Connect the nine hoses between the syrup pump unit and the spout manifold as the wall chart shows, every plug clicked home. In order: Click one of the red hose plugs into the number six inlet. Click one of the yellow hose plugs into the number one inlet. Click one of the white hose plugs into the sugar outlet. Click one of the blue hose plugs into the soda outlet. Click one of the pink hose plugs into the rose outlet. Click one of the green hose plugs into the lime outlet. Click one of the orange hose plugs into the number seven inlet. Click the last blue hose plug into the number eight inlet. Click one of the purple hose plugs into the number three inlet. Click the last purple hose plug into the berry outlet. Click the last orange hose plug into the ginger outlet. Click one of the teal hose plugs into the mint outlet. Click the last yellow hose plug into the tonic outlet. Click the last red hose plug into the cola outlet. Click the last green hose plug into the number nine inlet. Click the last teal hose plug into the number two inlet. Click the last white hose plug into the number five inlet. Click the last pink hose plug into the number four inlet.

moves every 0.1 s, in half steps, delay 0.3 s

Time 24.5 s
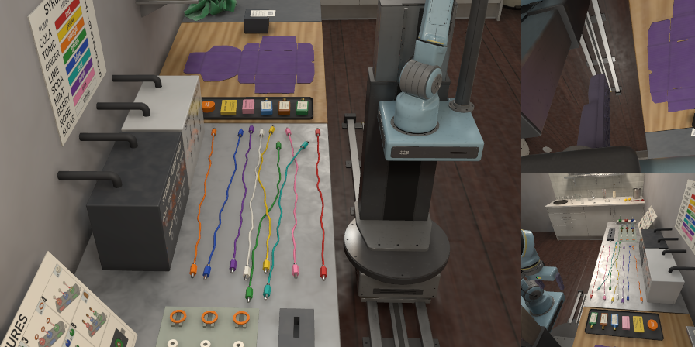C536 R562684757500600500400500505072e642645749

hold
B502500497
B509500491
B518500482
B526500472
B535501462
B542503455
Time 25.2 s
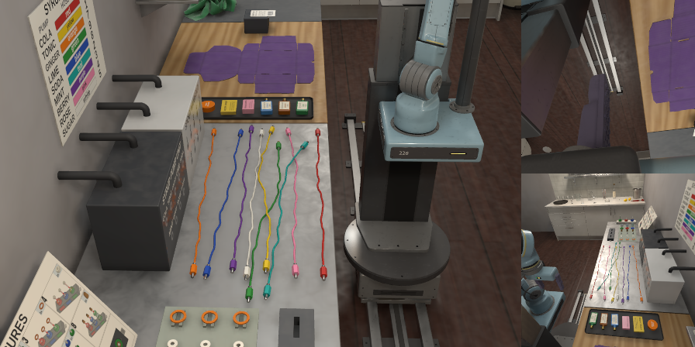C536 R562684756500600500400500507072e642645745

B550504448
B556506442
B561510437
B564514433
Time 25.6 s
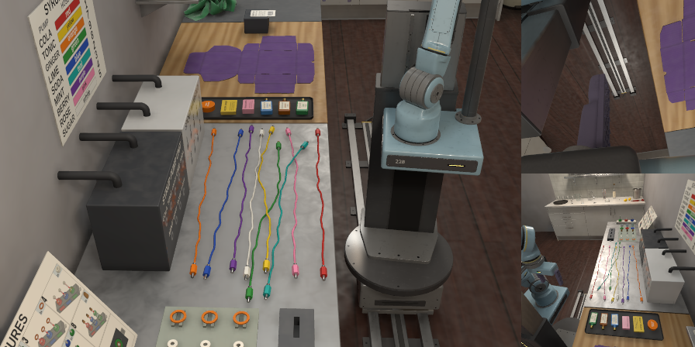C536 R566684744500600500403500523072e644645725

B565517431
B566520429
B566524429
B562528430
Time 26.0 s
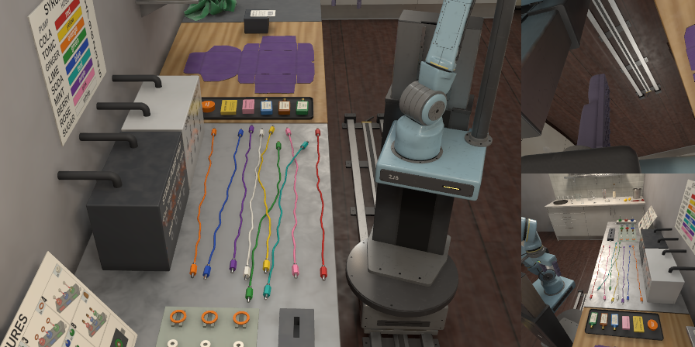C536 R573684729500600500408500539072e645645693

B557529434
B553529437
B546530443
B539529449
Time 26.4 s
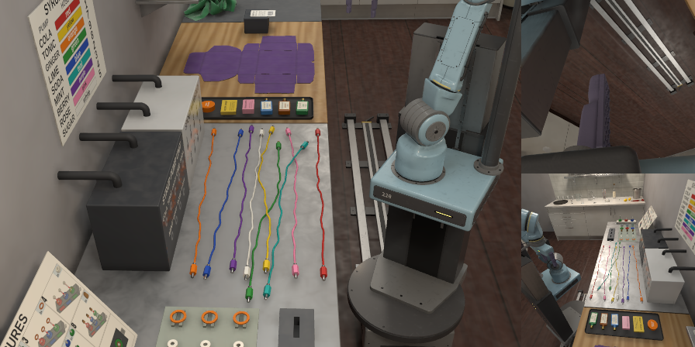C536 R582684710500600500418500558072e645645659

B532524457
B525520465
B518516473
B512511482
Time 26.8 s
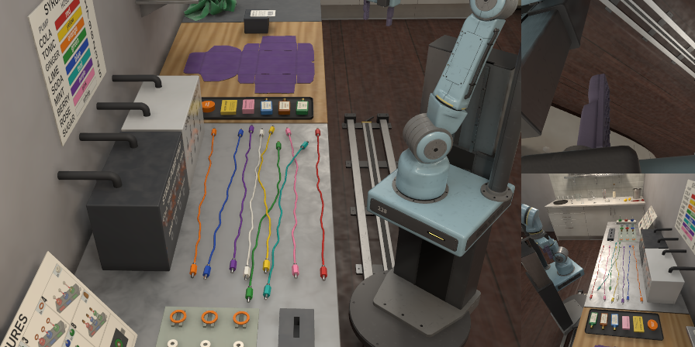C536 R591684692500600500429500571072e645646634

hold
hold
hold
hold
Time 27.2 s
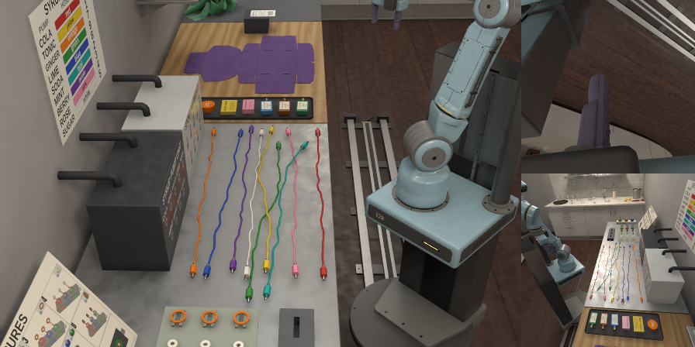C536 R593684688500600500432500574072e645645625

hold
hold
hold
hold
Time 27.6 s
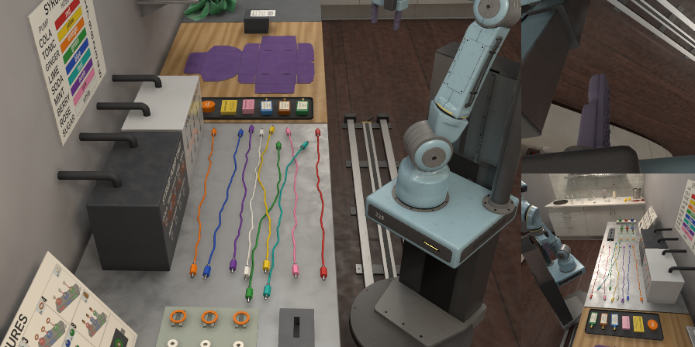C536 R593684688500600500432500574072e645645626

R498500501500502500500
R496502501502504499500
R493504501502506499500
R490504500503506498500
R487506503503508498500
R485508504506512498500
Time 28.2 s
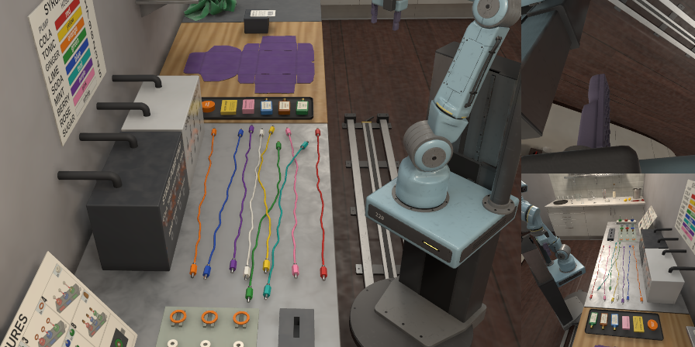C536 R593685688501600501434500575072e644645626

R484508505506514498500
R481508505506514498500
R476512506508516497500
R475514504508520497500
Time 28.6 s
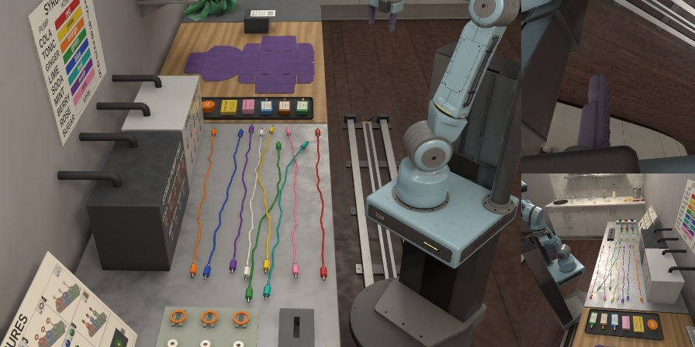C536 R590686689503600504441498580072e641644625

R475514504509522498500
R471514505509522498500
R469516506510522500500
R466520506512524499500
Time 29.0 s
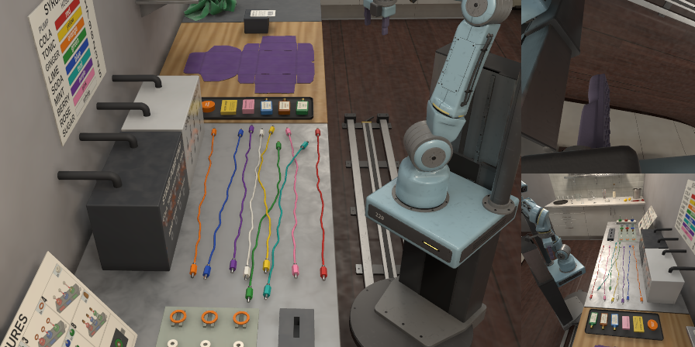C536 R583689690506599510454494589072e635642624

R466522506513526500500
R464524505511528501500
R464526505511528501500
R462528507512528503500
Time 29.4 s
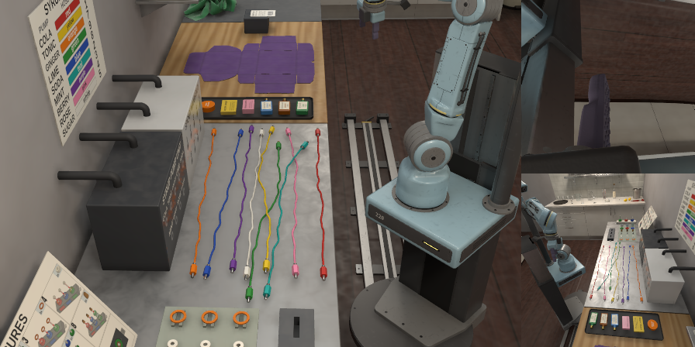C536 R576694691509598517472486595072e628641623

R459530506514530505500
R461532505512532506500
R461534505513530507500
R461536505513530507500
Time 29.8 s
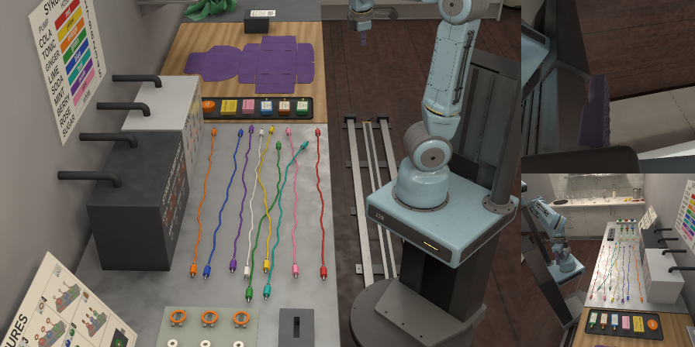C536 R568700693511597523494477597072e619640622

R460538503512532509500
R460540503511534511500
R462542504513534513500
R463542501513532513500
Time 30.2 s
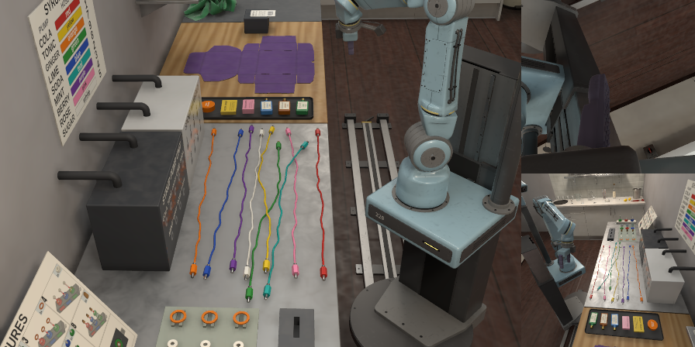C536 R560707694512595529515470594072e609639622

R462546499511532511500
R466546501510534513500
R467546500509534515500
R467546500509532515500
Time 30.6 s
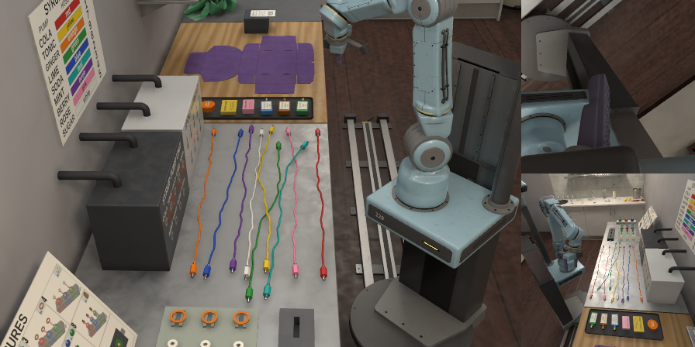C536 R551718694511593535543464583072e599640622

R470548498508532517500e460508503
R473548498508532517500e462508507
R476548498508532517500e460510503
R475548497506530518500e458512502
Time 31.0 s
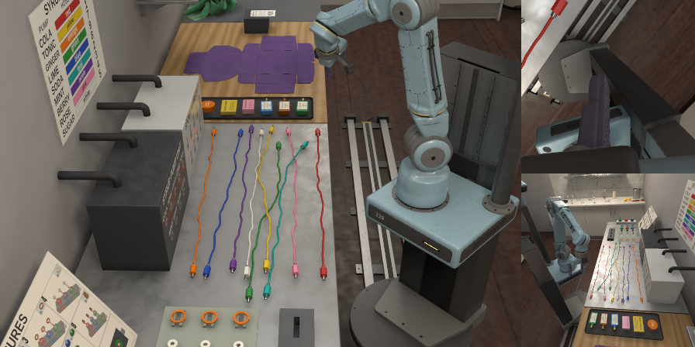C536 R545727694510592538564465569072e589641622

R478546497505530516500e461512502
R482544496505530516500
R484544495505528516500
R485542494504526515500e467512503
